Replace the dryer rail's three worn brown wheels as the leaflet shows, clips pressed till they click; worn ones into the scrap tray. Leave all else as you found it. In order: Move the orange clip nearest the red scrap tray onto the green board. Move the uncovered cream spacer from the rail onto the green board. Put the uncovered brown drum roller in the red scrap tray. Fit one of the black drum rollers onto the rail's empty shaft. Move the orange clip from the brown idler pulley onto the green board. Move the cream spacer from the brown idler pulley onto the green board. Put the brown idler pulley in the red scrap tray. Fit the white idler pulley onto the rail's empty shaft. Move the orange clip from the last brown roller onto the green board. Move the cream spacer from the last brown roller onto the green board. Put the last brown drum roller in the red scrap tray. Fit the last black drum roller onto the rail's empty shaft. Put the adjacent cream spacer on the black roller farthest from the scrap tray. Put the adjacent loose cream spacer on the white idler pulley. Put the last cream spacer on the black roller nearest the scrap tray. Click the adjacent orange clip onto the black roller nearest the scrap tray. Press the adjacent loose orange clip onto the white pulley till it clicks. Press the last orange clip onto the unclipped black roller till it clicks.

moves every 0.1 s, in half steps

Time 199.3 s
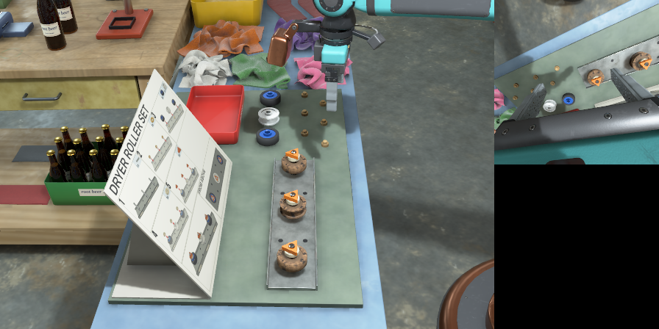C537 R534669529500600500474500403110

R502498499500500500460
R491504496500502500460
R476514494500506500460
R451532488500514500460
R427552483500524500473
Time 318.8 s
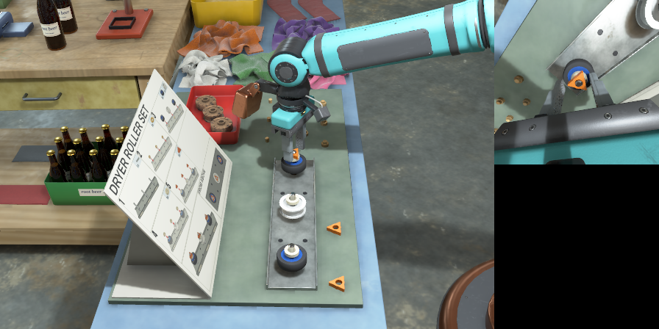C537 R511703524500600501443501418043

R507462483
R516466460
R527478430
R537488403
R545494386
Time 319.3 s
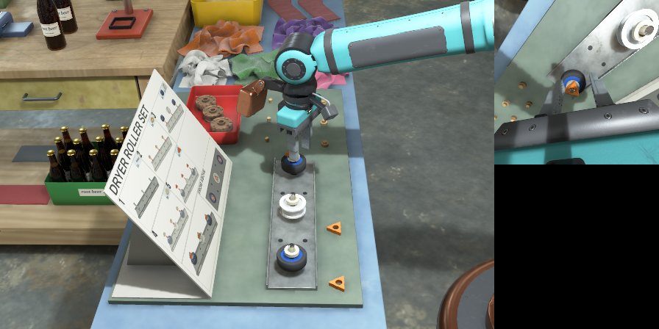C537 R514697514500600501443501418043

R548496376
R548502374
R548508374
R544518384497502500500
R541532398
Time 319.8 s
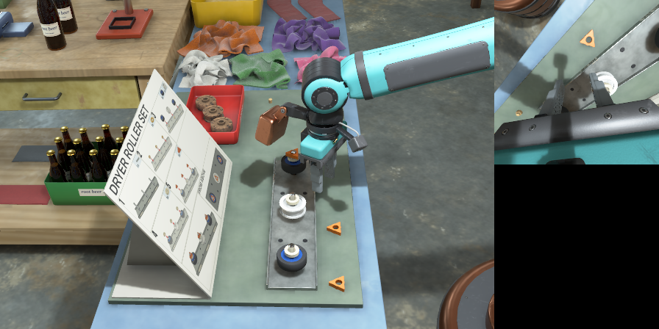C537 R524698487500600501442501418043

R531548422
R522560448
R512560472
R506552488
R503534498
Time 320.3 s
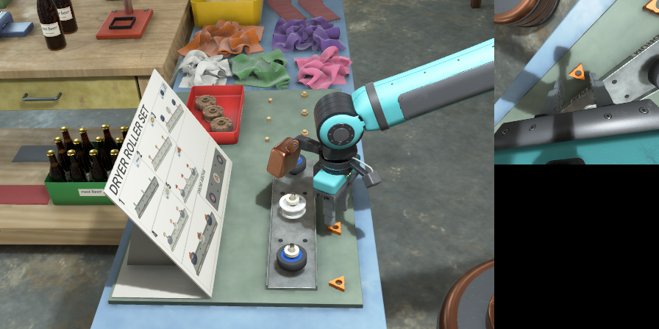C537 R529710476501600500442501419043

hold
hold
hold
R502500499
R503508500
R503518500501498502500
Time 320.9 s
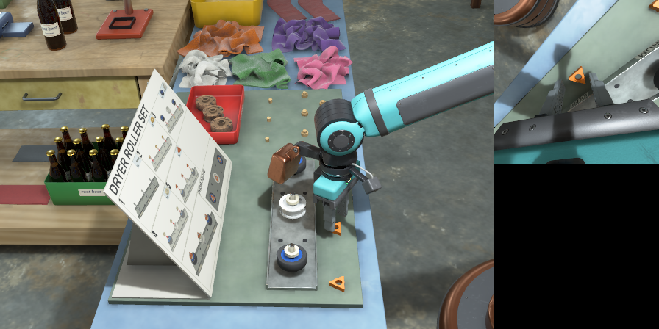C537 R529713476501600500442500419043

R503524500
R503522500
R503514500
hold
R500500500
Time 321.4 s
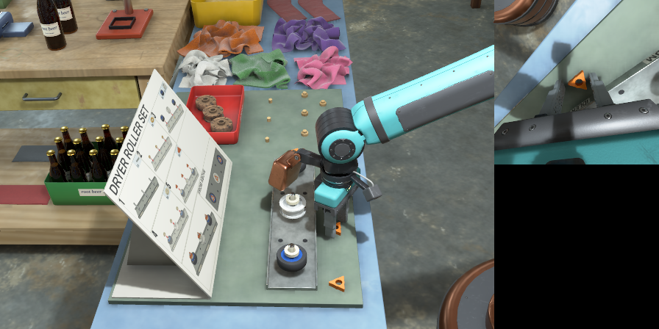C537 R529717476500600501443500418043

hold
hold
R503498500500500500460
R503498500500500500460
R503498500500500500460
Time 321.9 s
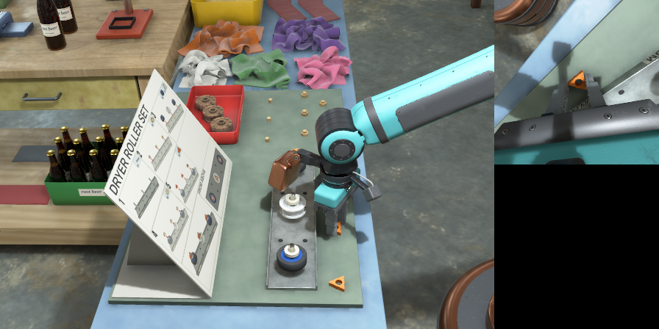C537 R529717476500600501443500418028

hold
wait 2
R500476500
R498450501
R487424506
R476412514
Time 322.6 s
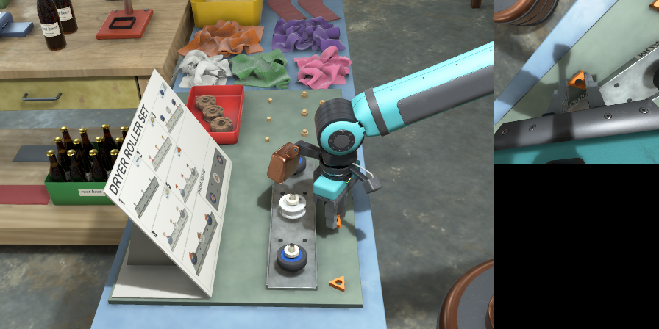C537 R528711476500600501443500418028

R454416525
R434430534
R418452540
R415472542
R432490535
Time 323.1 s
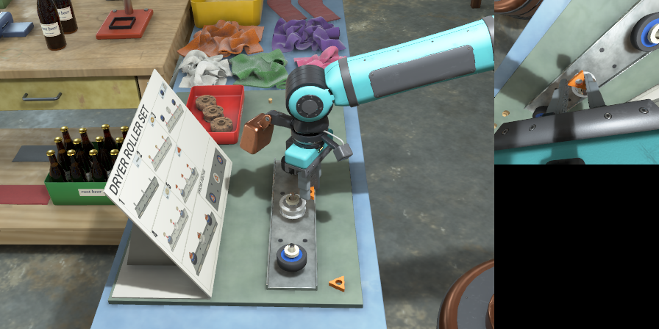C537 R514697483500600500443500418028

R454502525
R478504513
hold
hold
hold
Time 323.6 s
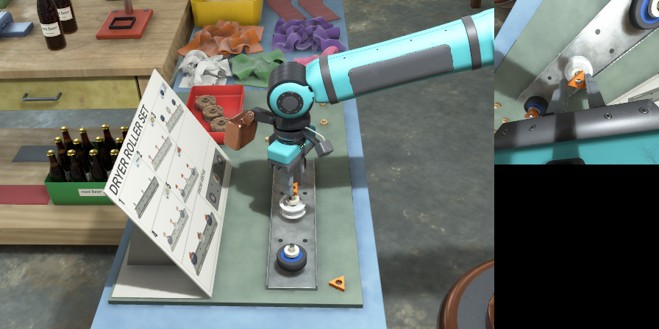C537 R508698487500600501443501418028

R503508500
R503518500498500501500
R503524500
R502526499
R502526499
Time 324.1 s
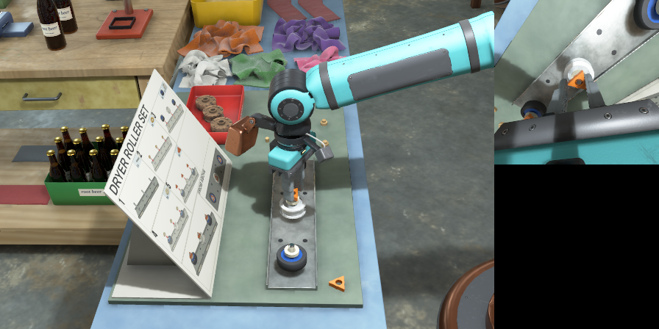C537 R508702487500600500443500418028

R502524499
R503518500
hold
hold
R502504499
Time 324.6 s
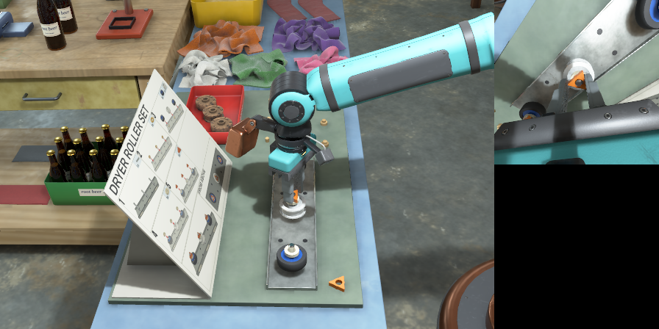C537 R508703487499600500443499418028

R502494499
R502492499
hold
hold
R503496500
hold
hold
hold
R503498500
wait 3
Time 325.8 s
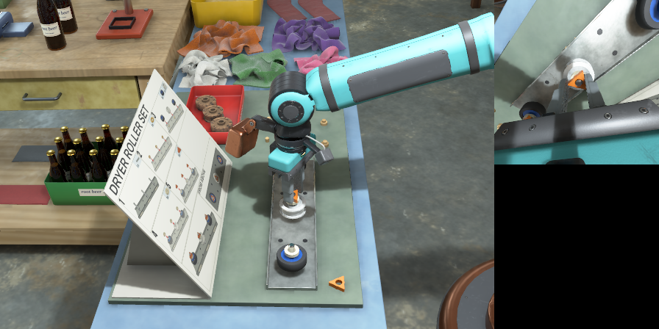C537 R508703487499600500443500418028

R503498500500500500515
hold
hold
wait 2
R502486499
R500470497
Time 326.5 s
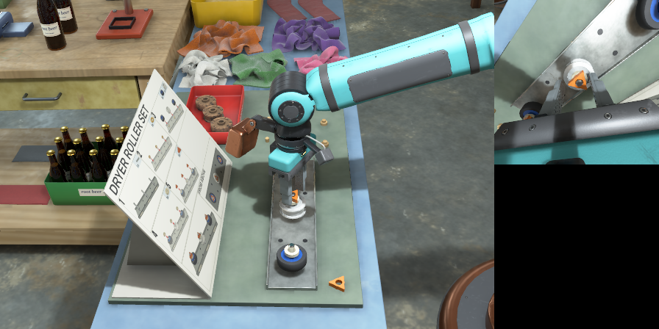C537 R508703487500600500443500418043

R507462483
R517468461
R530478431
R537488403
R544494384
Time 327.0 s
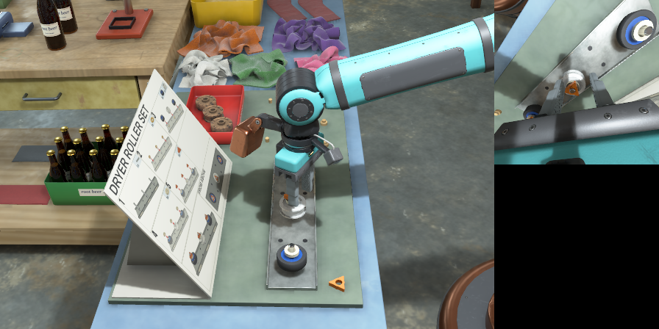C537 R511697476499600500443500418043

R546498378
R548500376
R548508376
R545520386499500498500
R541532398
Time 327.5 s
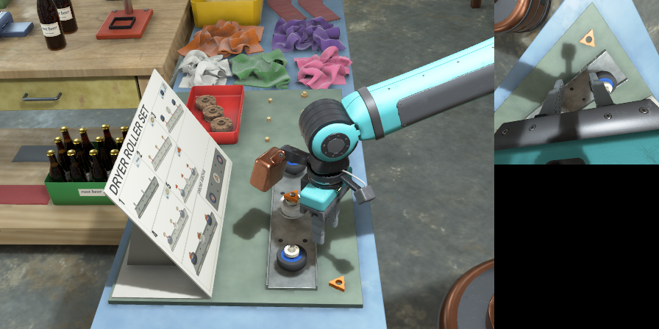C537 R521698450499600501443500418043

R531548422
R522560448
R512562472
R506552488
R503532498
